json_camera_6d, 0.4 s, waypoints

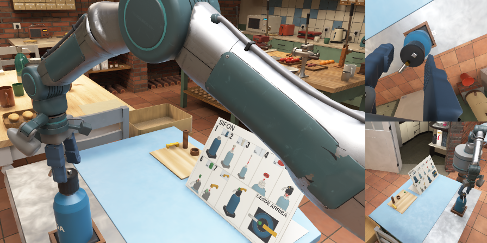R -306 138 740, -4 91 40, -11 40 -91, 64. Base. Camera 1496, 3 -92 -40
{"arm": {"position": [-0.306, 0.138, 0.740], "rotation": [0.993, 0.078, -0.085, -0.109, 0.397, -0.911], "gripper": 0.064}, "base": [0.000, 0.000, 0.000]}

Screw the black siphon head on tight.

{"arm": {"position": [-0.282, 0.135, 0.750], "rotation": [0.692, -0.268, 0.671, 0.721, 0.296, -0.626], "gripper": 0.064}, "base": [0.000, 0.000, 0.000]}
